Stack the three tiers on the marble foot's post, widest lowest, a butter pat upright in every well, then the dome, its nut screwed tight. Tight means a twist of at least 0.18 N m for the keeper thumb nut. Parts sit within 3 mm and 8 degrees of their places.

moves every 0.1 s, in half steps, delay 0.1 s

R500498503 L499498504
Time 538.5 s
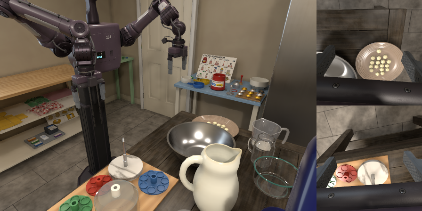C525 R429593452500600500566500575110e359495466 L526577522500600500566500575110e504495594

R497492503 L499494504
R497478503e506482500 L500480503e500484492
R499464504e507464498 L499462501e500466492
R500456503e510456498 L497454503e501458493
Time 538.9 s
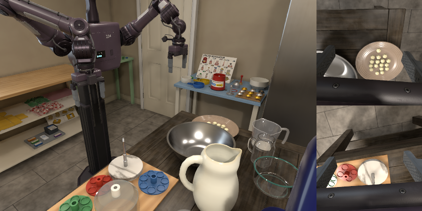C525 R429589452500600500566500575110e358493466 L527574522500600500566500575110e504493594

R497458503e508458497 L499458504e501460493
R497466503e508464497 L499468504e501466493
R500482503e508480497 L499484501e501482493
hold
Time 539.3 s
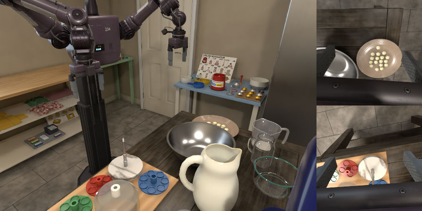C525 R428581452500600500566500575110e359484466 L526566522500600500566500575110e504484594

L500500503
hold
hold
hold
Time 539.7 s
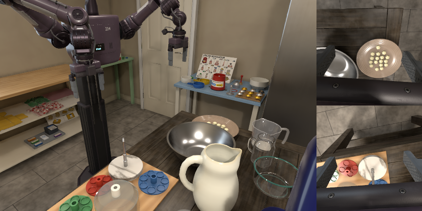C525 R429581452500600500566500575110e359483466 L526566522500600500566500575110e504483594

R497498503
R496496499
R493494493499500499500
R488494489
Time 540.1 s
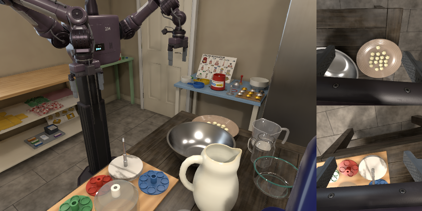C525 R428581451500600500566500575110e359483466 L526566522500600500566500575110e504483594

R484492485498500496500
R481490482e482500505
R477488478498500496500e482498508
R474488475497500494500e476502508
